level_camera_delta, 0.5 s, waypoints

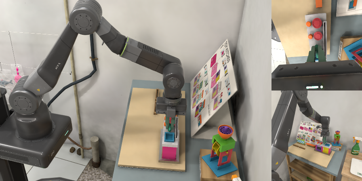R 135 952 1094, 0 100 0, 100 0 -10, 8. Base. Camera 1090, 0 58 81, 100 0 0

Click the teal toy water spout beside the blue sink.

R499511500500500500492
